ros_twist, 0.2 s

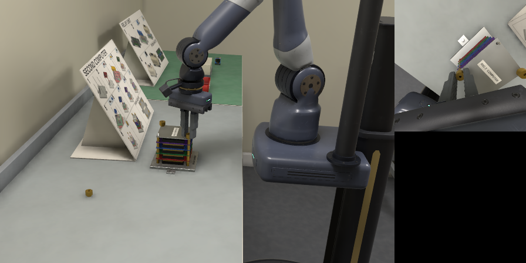R 362 136 109, 0 0 -100, 88 -47 0, 15. Base. Camera 262 1322 605, 6 -92 -38, -100 -8 4

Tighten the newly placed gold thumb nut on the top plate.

twist: {linear: {x: 0.000, y: 0.000, z: 0.000}, angular: {x: 0.00, y: 0.00, z: 0.00}}
gripper: {position: 0.035}
cmd_vel: {linear: {x: 0.000, y: 0.000}, angular: {z: 0.00}}
